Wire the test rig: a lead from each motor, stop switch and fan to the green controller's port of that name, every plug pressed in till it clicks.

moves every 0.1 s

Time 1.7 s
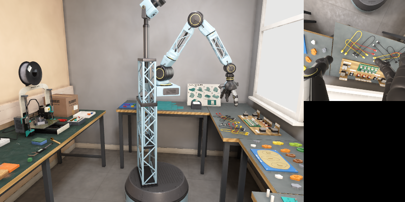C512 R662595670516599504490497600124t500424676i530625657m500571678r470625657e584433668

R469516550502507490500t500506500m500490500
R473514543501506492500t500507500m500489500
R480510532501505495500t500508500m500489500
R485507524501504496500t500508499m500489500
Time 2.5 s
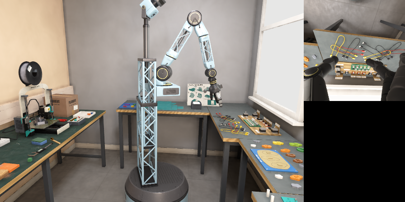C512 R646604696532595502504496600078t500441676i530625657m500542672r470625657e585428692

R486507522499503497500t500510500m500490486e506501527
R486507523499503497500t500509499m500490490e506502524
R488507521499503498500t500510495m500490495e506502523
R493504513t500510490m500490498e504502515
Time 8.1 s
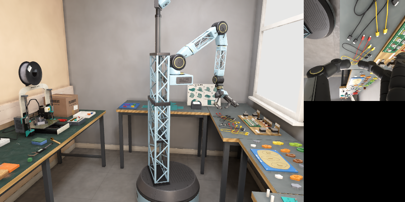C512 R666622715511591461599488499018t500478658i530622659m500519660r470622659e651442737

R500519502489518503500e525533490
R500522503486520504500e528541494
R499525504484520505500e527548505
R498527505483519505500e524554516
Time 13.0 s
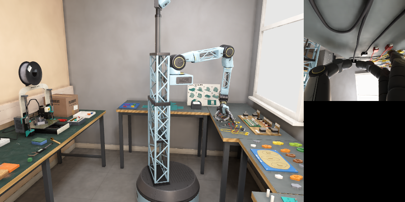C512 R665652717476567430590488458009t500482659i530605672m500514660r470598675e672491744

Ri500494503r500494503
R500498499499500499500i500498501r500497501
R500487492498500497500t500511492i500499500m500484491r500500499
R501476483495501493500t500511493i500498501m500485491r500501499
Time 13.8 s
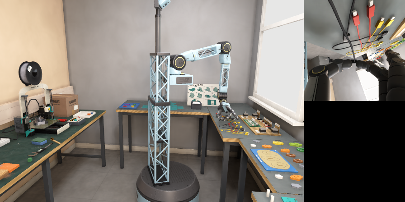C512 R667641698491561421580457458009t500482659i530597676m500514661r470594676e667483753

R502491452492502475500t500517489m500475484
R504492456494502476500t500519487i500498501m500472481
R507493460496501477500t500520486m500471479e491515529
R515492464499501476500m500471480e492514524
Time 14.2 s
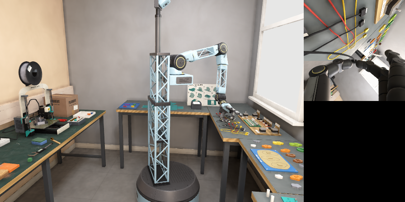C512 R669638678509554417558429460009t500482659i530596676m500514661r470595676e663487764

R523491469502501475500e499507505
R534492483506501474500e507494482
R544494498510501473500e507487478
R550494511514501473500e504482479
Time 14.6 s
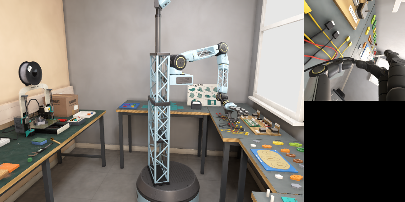C512 R684634670527555421527417452009t500482659i530595677m500514661r470595676e665486761

R551495520519501473500m500470479
R550496523523500475500
R548496522525499478500
R547496522527498481500e507473445
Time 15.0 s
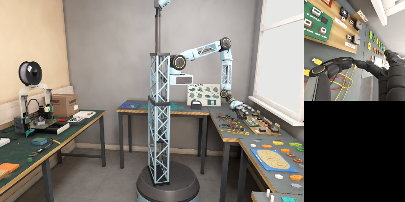C512 R705633680547564439498431427009t500482659i530595677m500514661r470594676e667475746

R546496522528498484500e504478451
R544497521528497486500e503484457
R544498521528497488500e503489458
R545499521527496490500e504494457
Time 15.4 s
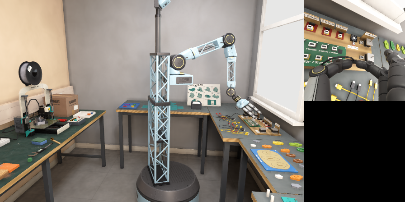C512 R724632690562572467488467406009t500482659i530595677m500514661r470594676e668468729

R545505521526496492500e506504459
R544513520524496493500e509516462
R531521515516497496500e510523473
R514525507507498498500e510526486
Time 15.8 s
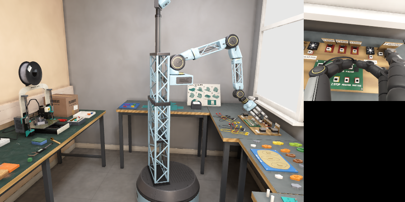C512 R741637698568572492490498400009t500482659i530595677m500514661r470594676e671473716

R503517502e506517494
R500508501e503508497
R500501500t500520487i500499500e501503498
R500500500t500517489i500498501m500475484r500497501e500500499
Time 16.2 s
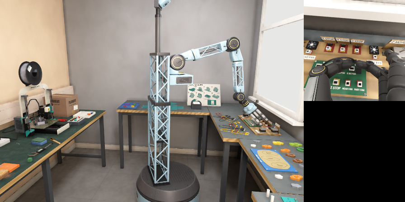C512 R742641699569572494491500400008t500482659i530594677m500514661r470594676e673478715

Rt500514492i500496501m500480488r500494502e500500499
Rt500511493m500484491r500496502
Ri500499500r500500501
Ri500502499r500503499
hold
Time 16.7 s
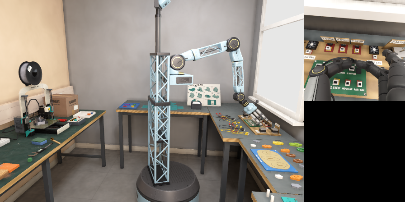C512 R742642699569572494491500400008t500482660i530591677m500514661r470592678e673478715

R496503503
R491507506501501501500i500502499r500502499
R490509506
R493509504
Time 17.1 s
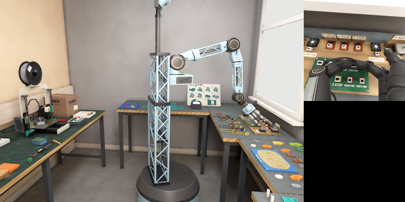C512 R739644701569572494490501400008t500482660i530593677m500514661r470594677e674479716

R496506502
hold
R499500500
hold
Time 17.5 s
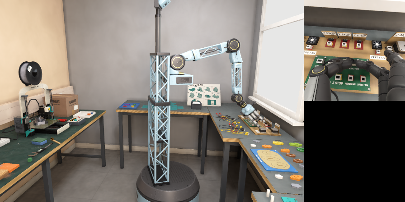C512 R738645702569572494490501400008t500482660i530594676m500514661r470594677e674481716

hold
hold
R500500500
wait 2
R500501500
R500502499
R500503499
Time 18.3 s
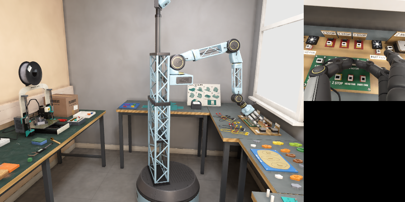C512 R738646701569572494490501400008t500482659i530594676m500514661r470594677e674481716

R499504500t500512493i500501500m500482490
R499504500t500514492m500479488
Rt500516490m500477485
Rt500517489m500474483
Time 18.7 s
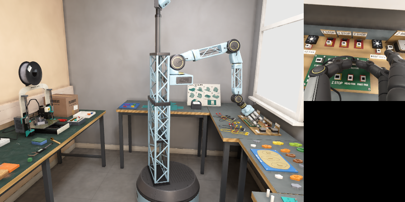C512 R738647701569572494490501400009t500482659i530595676m500514661r470594677e674482716

Rt500519488m500472481
Rt500521486m500469478
R497493501500500502500e497490504
R492480502501501506500e491472502
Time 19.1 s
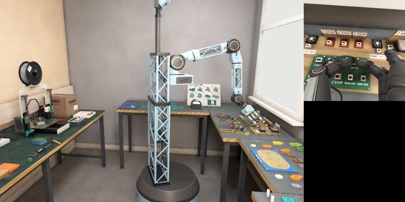C512 R737646701568573494490501400008t500482660i530595676m500514661r470594677e674481716

R478472506503502513500e484453496
R460472510505503521500t500520487i500499500m500472481e479446490
R451480512506504527500t500522485m500469478e479451486
R451490513507505530500e484465483
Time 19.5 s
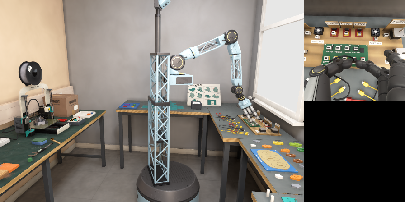C512 R722636705546589496485504401008t500482661i530594676m500513661r470594677e666461713

R453498513507506531500
R456501512506506531500t500523484i500501500
R457502512505506531500
R457503512504507532500
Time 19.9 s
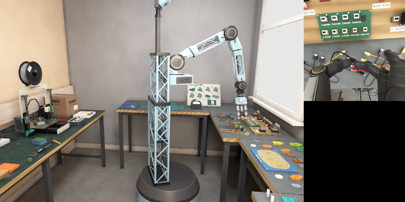C512 R702636710504600501474502403000t500482662i530595676m500500650r470594677e664456707

R455504513504507533500t500524483m500484494
R452507513503508534500t500523484m500485497
R449512514502508535500t500523483
R460513512501506528500m500485496
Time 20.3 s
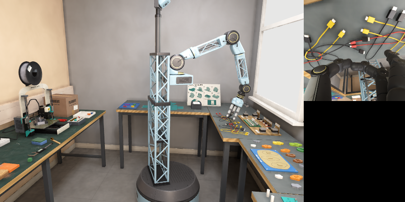C512 R680638715458591507465490407000t500483662i530595676m500500650r470594677e669467708

R481508506501503514500m500483494
Rt500524482
Rm500482492
Rt500522484i500494502m500484494r500494502
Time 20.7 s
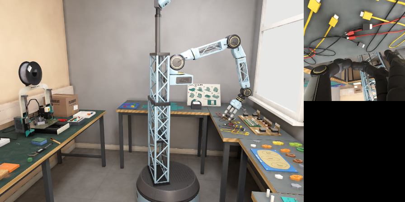C512 R675640717448585509463487408000t500483662i530595676m500501652r470594677e671472708

Rt500519487i500491504m500489497r500491503
Rt500515490i500491503m500494500r500491503
Rt500511492i500491503m500498502r500491503
Rt500507494i500493502m500503504r500493502
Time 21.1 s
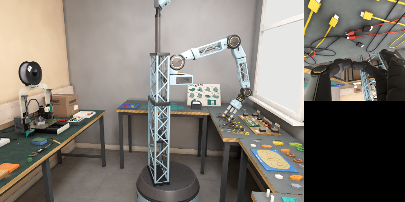C512 R675640717448585509464487408000t500483662i530585680m500502654r470584680e671472708

Rt500507495i500507497m500503505r500508497
Rt500505496i500517493m500502503r500518493
R499499499501502499500i500517493m500502502
R499499497503508496500t500499498i500516492m500506502r500516492
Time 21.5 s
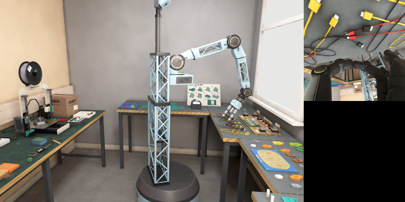C512 R675640717448585509463487408000t500486660i530596675m500505658r470596675e671472707

R498498495506515493500t500493499i500522487m500513502r500517491
R496497493509522491500t500489500m500515502r500521487e489484456
R495497492510526491500t500491499i500514490r500516489e488487455
R496499494509526494500t500495499i500510492r500511491e488494451
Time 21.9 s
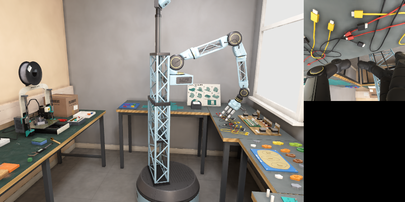C512 R674639715464588532437502422019t500477659i530618663m500520660r470619662e668467691

R497500494508524496500
R497501494508523498500t500501500r500505496
R496502494508525500500t500501500
R496503495508527502500r500502498
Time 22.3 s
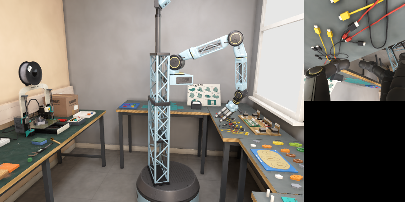C512 R673640713481584551414511450022t500477658i530624657m500522660r470624658e662468667

R496504496507530504500m500499500
R497504496505532507500
R497504497502532511500
R497504498499531513500
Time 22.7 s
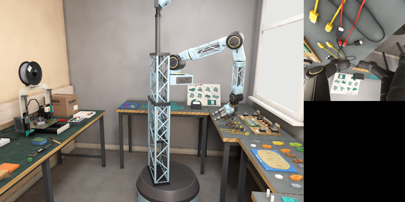C512 R672641712498580561400503493021t500477657i530624657m500521660r470624657e654474648

R498505499495530514500
R498504499491529514500
R499504500488528514500
R499504501485526514500
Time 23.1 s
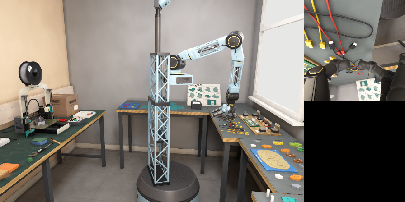C512 R672643711506587549409485538021t500477657i530624657m500521660r470624657e652472647

R500504502483525514500
R500504502481524513500e503503503
R499505502479523511500e505509501
R500505501479521508500e514507518
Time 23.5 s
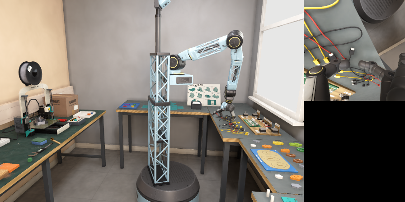C512 R672646711502597522432485572021t500477657i530624657m500521660r470624657e655473649

R501508502484515505500e518507527
R501511503489509503500e515510521
R500509500494504502500
hold
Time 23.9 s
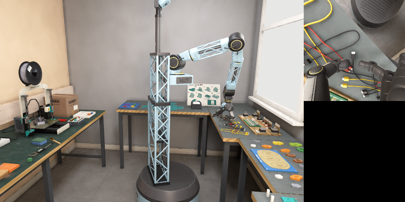C512 R672649711498600505446495584021t500477657i530624657m500521660r470624657e660476658

hold
hold
R501512500498499498500
R501523500496498497500
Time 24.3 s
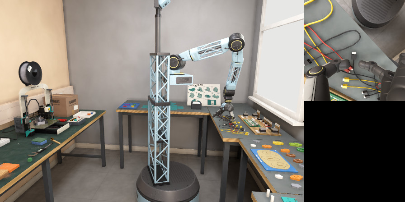C512 R672651711499600504445497584021t500477657i530624657m500521660r470624657e661478658

R501524501497498498500
R501518500
R500510499
hold
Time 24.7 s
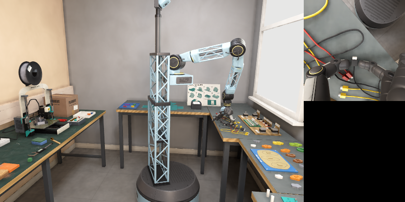C512 R672659711501600501444500583021t500477657i530624657m500521660r470624657e664486659

hold
Rt500501500m500498500
Rt500504500m500495500
Rm500495500
Rt500504500m500495500
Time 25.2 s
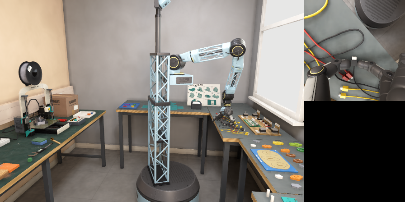C512 R672659711501600501444500583015t500479658i530624657m500517660r470624657e664486659

Rt500499500m500499499
Rt500501499i500497502m500495497r500497502
Rt500504497i500493506m500491495r500493506
Rt500507496i500492506m500489494r500492506
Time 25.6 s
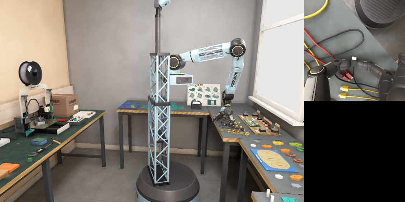C512 R672659711501600501444500583012t500479657i530621660m500515659r470621660e664486659

Ri500492506m500490495r500492506
Rt500508497i500492506m500489496r500492506
R500500500i500492505m500489495r500492506
Ri500492505
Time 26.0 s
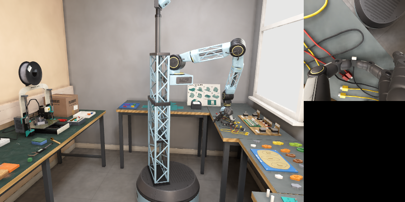C512 R672659711501600502444499583011t500481657i530611667m500515660r470616664e664486659

R500500500i500492505r500492505
R500497499i500492505r500492505
R501493499i500492505r500492505
R501485500i500491504r500492505
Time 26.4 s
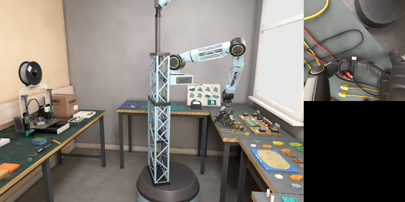C512 R672658711501600502444499583011t500481657i530603672m500515660r470610668e663485659

R500479501i500492504r500492505
R499485501499500500500i500495502r500492505
R499494500r500492504
Rr500492504
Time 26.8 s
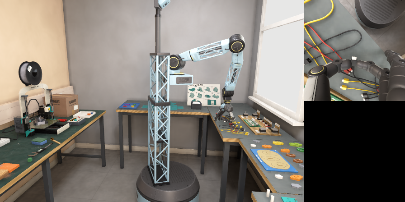C512 R672652711501600501444500583011t500481657i530595676m500515660r470600674e662479660

hold
R498500501500501500500
R489501509503508500500
R481504517505515501500
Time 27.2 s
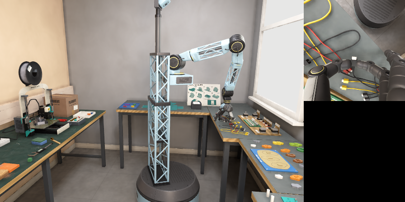C512 R670652713501600502448499585011t500481657i530595676m500515660r470595676e662480658

R481514516504514502500
R488523510501509503500t500505497m500491496
R495518506500504502500t500502499m500497499
Rt500499500m500501500
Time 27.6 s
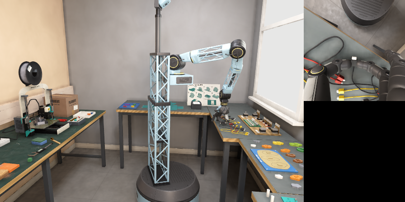C512 R665658718498600507461493592011t500480657i530595676m500515660r470596675e662489653

hold
R499503501497500500500t500499500
Rt500499500m500500499
Rt500497500m500503500
